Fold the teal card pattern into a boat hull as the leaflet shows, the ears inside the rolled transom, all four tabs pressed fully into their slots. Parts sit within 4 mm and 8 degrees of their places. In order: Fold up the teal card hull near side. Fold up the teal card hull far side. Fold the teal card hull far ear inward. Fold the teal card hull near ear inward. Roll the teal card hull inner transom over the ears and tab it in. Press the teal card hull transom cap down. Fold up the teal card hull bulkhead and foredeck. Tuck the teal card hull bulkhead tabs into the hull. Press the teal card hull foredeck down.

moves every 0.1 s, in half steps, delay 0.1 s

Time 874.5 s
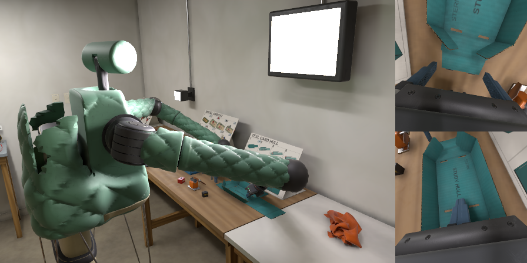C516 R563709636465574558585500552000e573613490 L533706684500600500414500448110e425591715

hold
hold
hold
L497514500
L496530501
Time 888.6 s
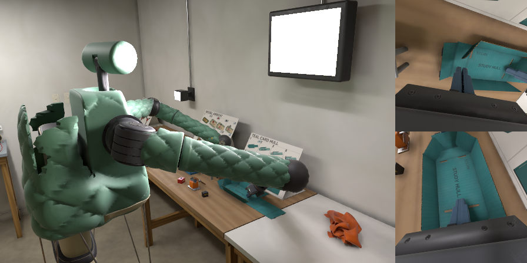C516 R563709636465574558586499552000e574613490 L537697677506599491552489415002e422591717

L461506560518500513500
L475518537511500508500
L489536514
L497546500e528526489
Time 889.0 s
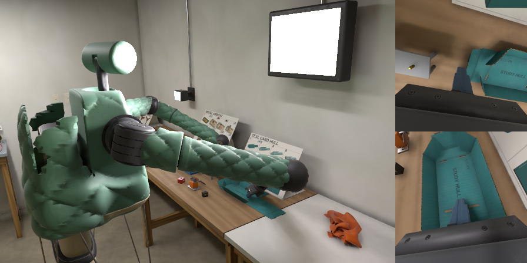C516 R563709636465574558586499552000e574613490 L531700687501600499552499415000e420589717

L503530492
L507502490
L506488486
L506482486
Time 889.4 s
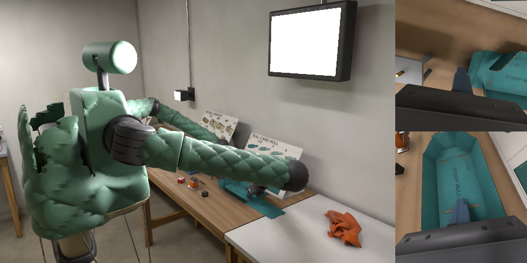C516 R563709636465574558586500552000e574613490 L532705685500600500552500415000e423592716

L507478484
L508476483500500500512
L508472483499500499500
L508470483493500496526
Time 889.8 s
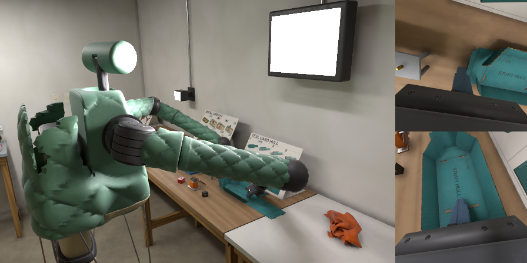C516 R563709636465574558586499552000e574613490 L533702683500600500552499415000e424590716

L510474482484500490500
L508484480476500485515
L507490482472500483500
L508496483472500483506
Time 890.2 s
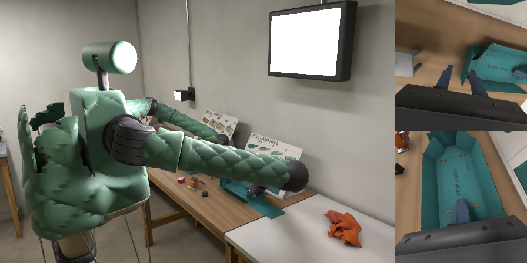C516 R563709636465574558586499552000e574613490 L536697678510598483551481416040e417593718

L511502480473500482500
L513504479473500482500e489538497
L514506475474500483500
L514508475477500486495
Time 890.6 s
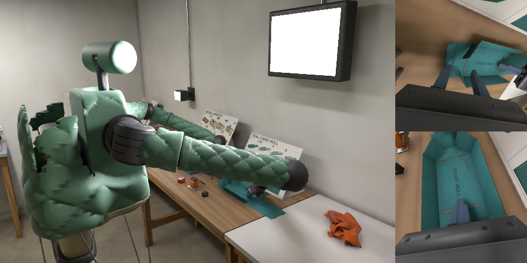C516 R563709636465574558586499552000e574613490 L539698674522591464547458422046e412599718

L514508475484500490500
L514506475493500496489
L513504473503500500500
L513504476510500504495
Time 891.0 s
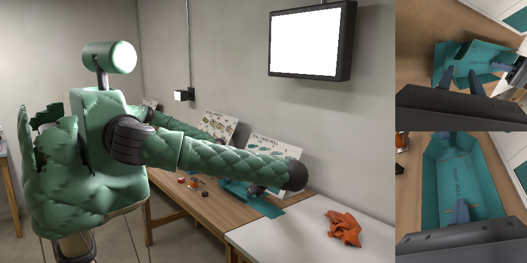C516 R563709636465574558586499552000e574613490 L541700670526587458545451426035e412603717

L511502477514500508500
L510502482517500511500
L506500489513500507500
hold
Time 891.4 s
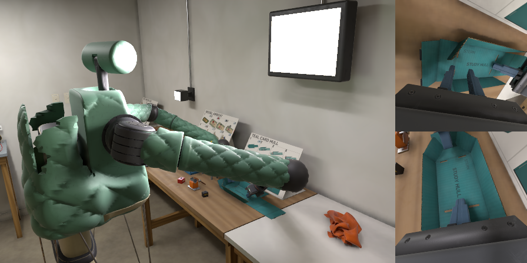C516 R563709636465574558585500552000e574613490 L544701666520593468548462421030e421600716

hold
hold
L493486507511500508488
L486476517524500515480
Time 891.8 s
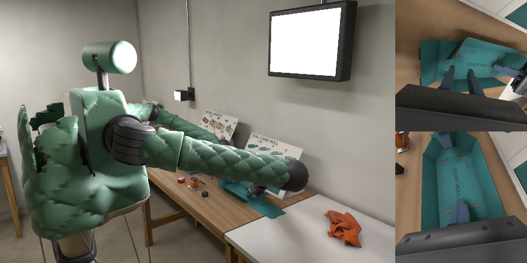C516 R563709636465574558586499552000e574613490 L543701667518594471549466420030e422599716

L479474533528500517500e533458496
L468482547526500517484e518464499
L458490565524500515500e504474501
L452498574524500515495e501480501
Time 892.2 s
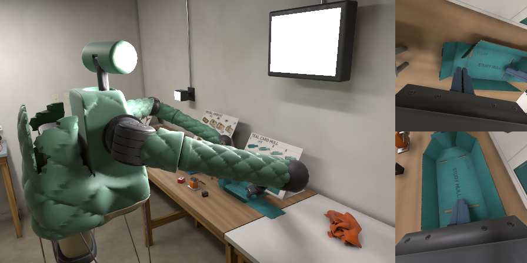C516 R563709636465574558586499552000e574613490 L538697675508599488552486415002e423591716

L462506558520500511500
L476516535513500507500
L489534514
L499546501
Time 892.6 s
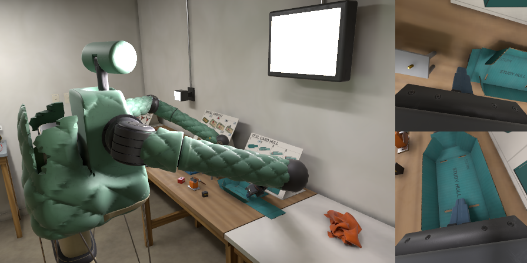C516 R563709636465574558586499552000e574613490 L531702686501600500552500415000e422589717

L504530490
L508502483
L510484479
L510476479500500500510
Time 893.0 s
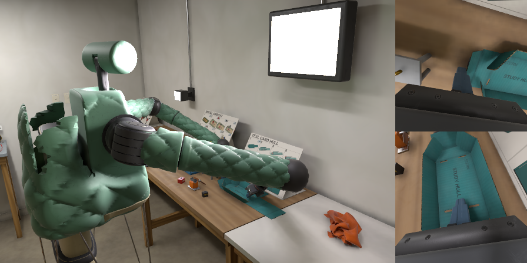C516 R563709636465574558586500552000e574613490 L533705684500600500552500415000e424591716

L510474479499500499500
L510474482493500496520
L508476483484500490500
L507480484477500486500
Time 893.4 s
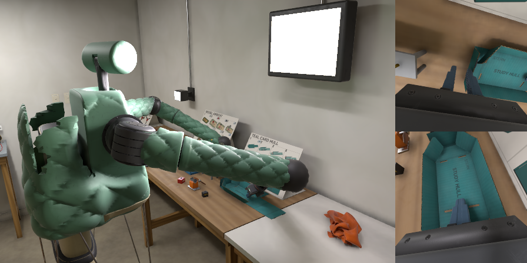C516 R563709636465574558586499552000e574613490 L535700680504600494552493415024e423590716

L503488489483500489500e490516501
Le508506497
hold
hold
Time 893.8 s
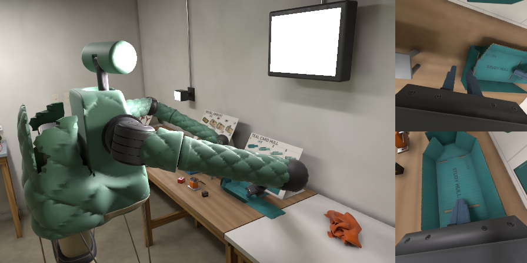C516 R563709636465574558586499552000e574613490 L536699679509599487551484416024e420591717

hold
hold
L501498496493500496506
L504500490487500493514
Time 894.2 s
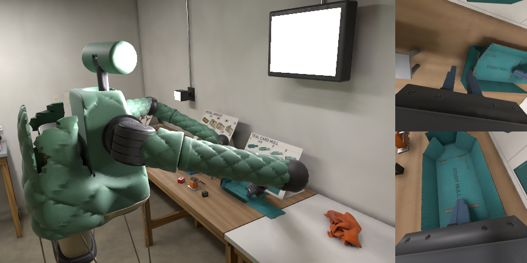C516 R563709636465574558586499552000e574613490 L536699679510598485551482416024e419591718

L506502489484500490500
L506502486483500489510
L507502484482500487500
L511502480480500486500
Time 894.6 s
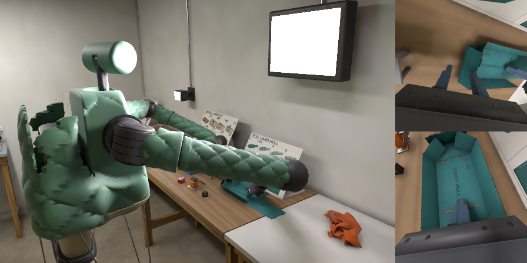C516 R563709636465574558586499552000e574613490 L537699676517595473549468419042e414596718

L507502484486500492500
hold
hold
hold
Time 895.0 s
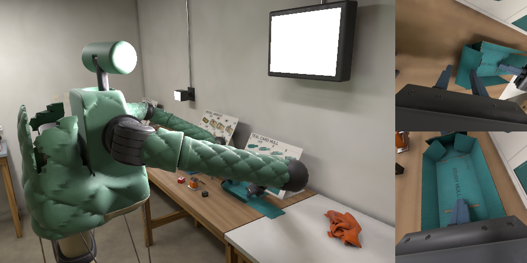C516 R563709636465574558586499552000e574613490 L538700675521592467548461422042e413599718

L503498492493500496495
L507500484484500490490
L507502484482500487500
L507502484483500489497
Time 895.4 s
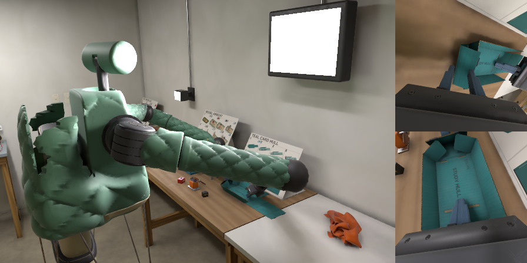C516 R563709636465574558586499552000e574613490 L540700673526587458545451426032e410603718

L510502479
L513500473500500500500
L514500475509500506500
L511502477517500511500
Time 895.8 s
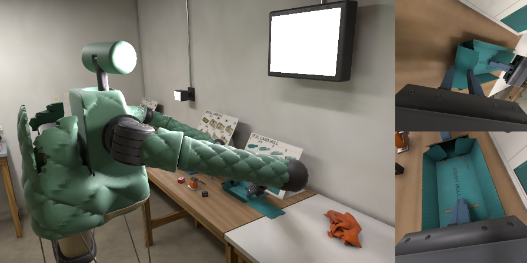C516 R563709636465574558586499552000e574613490 L542700670528585456545448427030e411605717

L511506477520500511500e564480487
L511510477518500510500e562482486
L507512484511502508500
hold
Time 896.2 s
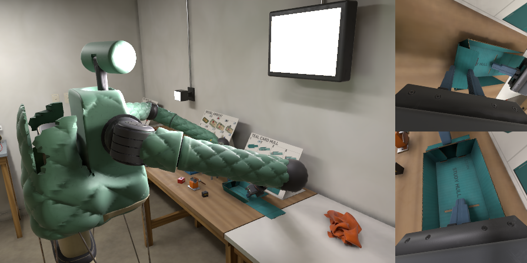C516 R563709636466574558586499552000e573613490 L544699666521592468548462421029e420598716

L500514494500500500500
hold
hold
L499508499500500500505
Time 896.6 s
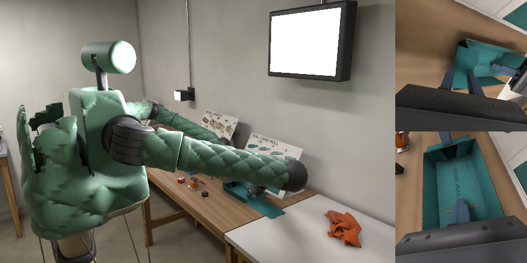C516 R563709636466574558586499552000e573613490 L544699666520593468549463421029e421597716

L497502500499500499511
L496502501497500497500
L496506501496500496506
L494504503496500496500
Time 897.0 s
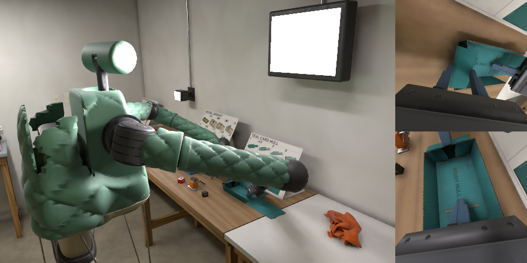C516 R563709636465574558586500552000e573613490 L543700667521592466548460422047e420598716

L494504503494500497500
L496504501
L499506499500500500489
L501504493
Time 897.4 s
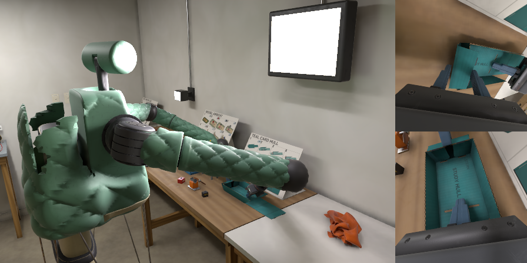C516 R563709636465574558586499552000e574613490 L543701668522591464547457423047e418600717

L503500489504500501483
L504500487507500504500
L506500489509500506500
hold
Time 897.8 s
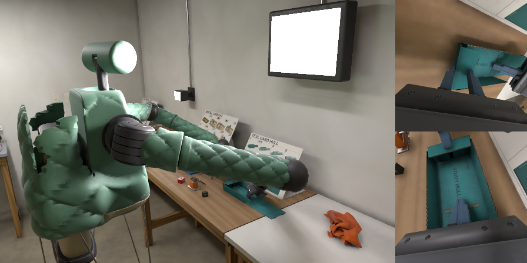C516 R563709636465574558586499552000e574613490 L544702666520592467548462421030e421599716

L501498496
hold
hold
hold
L500506494514500508497
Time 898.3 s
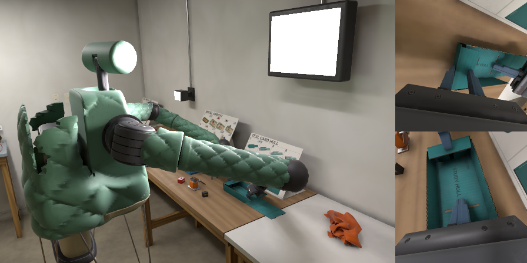C516 R563709636465574558586499552000e574613490 L544701666520593468549462421030e421599716

L503514492527500515497
L504516490531500520500
L501518496533500521500
L500516497530500518500
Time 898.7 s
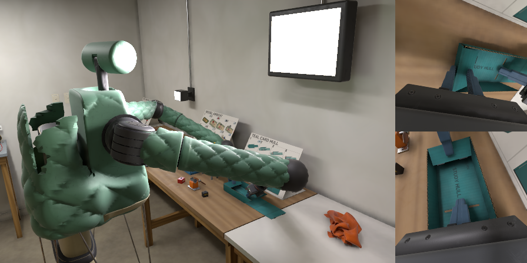C516 R563709636465574558586499552000e574613490 L544705665509598485552482416027e434594712

L499514499525500514495e569490470
L497514500516500510500
L497514500506500503492
L494512503500500500500
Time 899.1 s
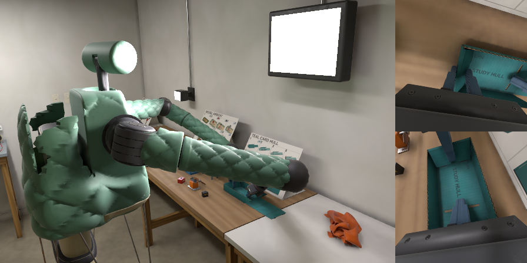C516 R563709636465574558586499552000e574613490 L544707665500600500552500415022e441591709

L493510504500500500492
L493508507500500500492
L493508507501500501493
L493508507503500503493
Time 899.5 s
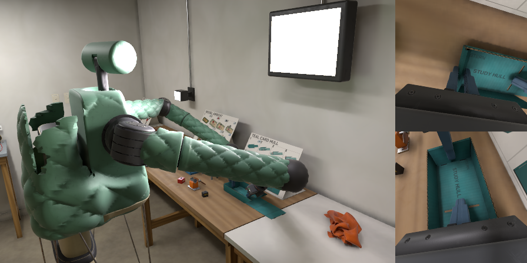C516 R563709636465574558586499552000e573613490 L544707666501600499552498415013e440592709

L493508504503500503494
L494508503504500501495
hold
hold
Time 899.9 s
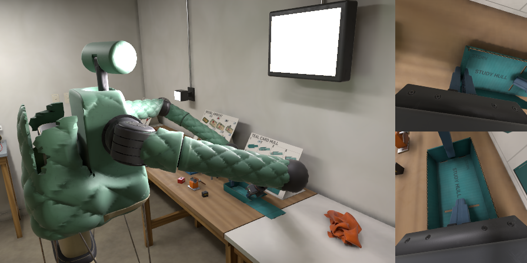C516 R563709636465574558586499552000e573613490 L543707667500600500552500415006e440591709

hold
L497508500500500500507
L497512500
L497516500
L497520500
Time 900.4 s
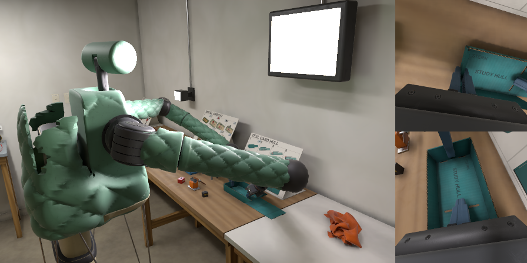C516 R563709636465574558586499552000e573613490 L543707667500600500552500415006e440591709

L497524500500500500507
hold
L496516499500500500510
L496512499500500500508
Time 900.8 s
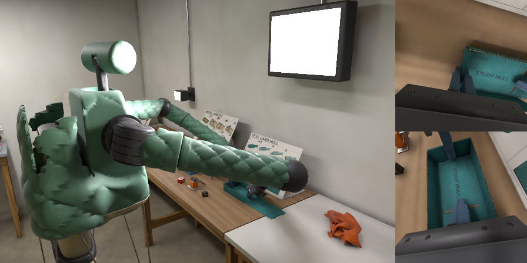C516 R563709636465574558586499552000e573613490 L543710667500600500552500415016e441593709

L499494499500500500514
L499490499
L499486499
L499470499
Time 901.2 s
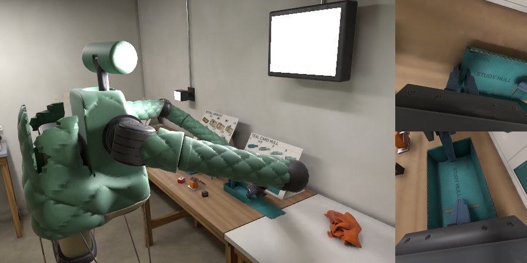C516 R563709636465574558586500552000e574613490 L543710667500600500552500415030e441592709

L499454499
L499448499
L497450500501500501500
L490466513513500507500e523476491
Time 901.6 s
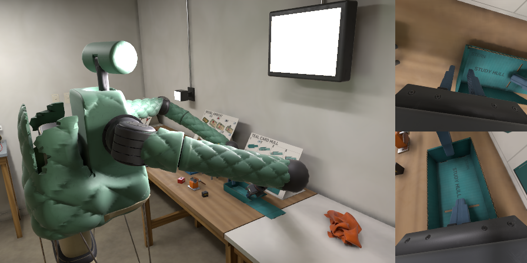C516 R563709636465574558586499552000e574613490 L543702667500600500552500415030e439589710

L485484521523500514500
L489502514517500511500
L496514504
L496516501
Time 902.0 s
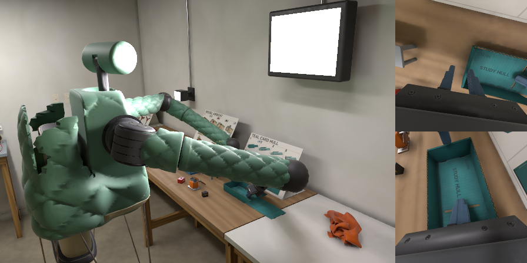C516 R563709636465574558586499552000e574613490 L541699670493599511552513416030e442584709

L497508500
L497512500501500501500
L497514500
L497516500
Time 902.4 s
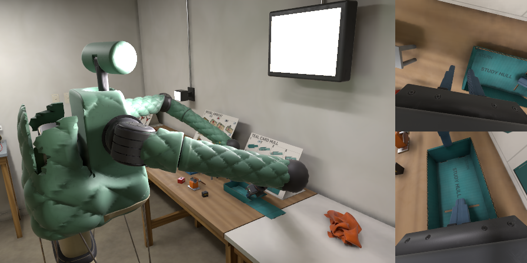C516 R563709636465574558586499552000e574613490 L541700670493599512552514416030e443584709

L497512500
L497494500
L497476500
L497474500
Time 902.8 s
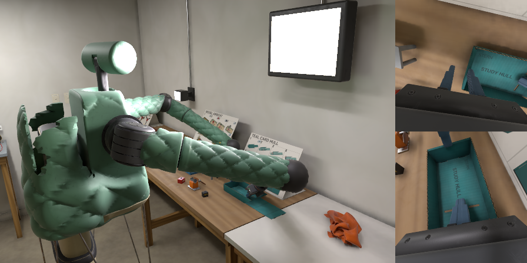C516 R563709636465574558586499552000e574613490 L541699670493599512552514416030e442584709

L499486499
hold
hold
R500482486501500501526 L508484486499510496500
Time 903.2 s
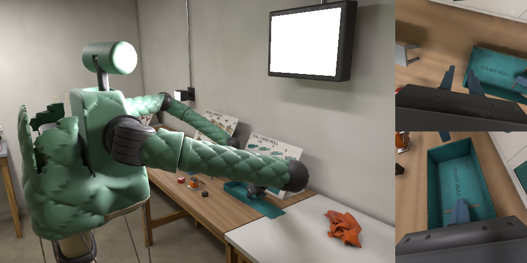C516 R563709636465574558586499552000e574613490 L541697670493599512552514416030e442583709

R508454472503500503540 L515476473496522490497
R525434452497500497540 L515478473496528487500
R535440433486500492540 L508488480494532486500e500504500
R544462422476500485530 L507496484493534487500
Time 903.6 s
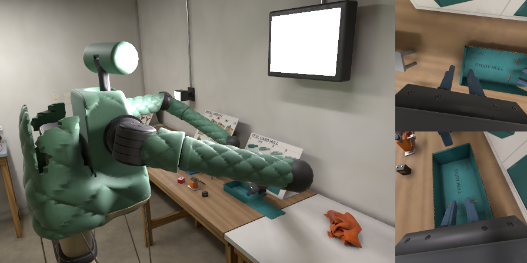C516 R567700629466575557586500552043e576604480 L544694666501600510538508408027e440581710

R549484416470500482528 L507500487491534486500
R549498416467500482500e507438501 L508502489493534484500
R549502416467500482516e506440508 L507502490494534486500
R551498415467498482500 L507500490494534486500
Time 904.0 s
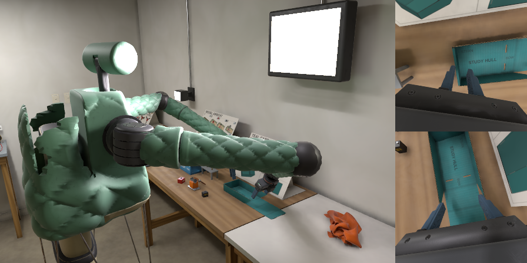C516 R577698611477589539586500551089e578587477 L546694664513599503513501401027e436582712

R552500411466498480514 L507500487491536486497
R549504416467500479500 L506498486491536486500
R544510425467500479500 L504500487493534484500
R531530446466500480500 L506500486493534484500
